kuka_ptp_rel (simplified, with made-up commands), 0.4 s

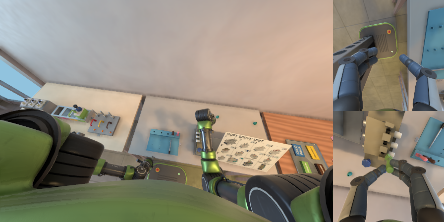R joints -12 -3 109 -38 -96 -108, 459 -210 231, -1 2 -100, -37 93 2, 7, tips 0 -12 145, 12 11 146, -12 12 146. L joints -91 -45 110 -45 -62 -83, 148 148 78, 0 0 -100, 97 -26 0, 48, tips 0 34 146, 12 -32 147, -12 -32 146. Torso joints 838. Base. Camera 98 12 1022, 50 8 -86, 16 -99 0

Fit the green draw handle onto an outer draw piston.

R: PTP_REL {A1 0.75, A2 -2.09, A3 2.04, A4 2.76, A5 6.81, A6 -8.57}
R: GRIP(0.0)
L: PTP_REL {A1 -0.10, A2 0.00, A3 0.00, A4 0.01, A5 -0.07, A6 0.06}
L: GRIP(48.8)
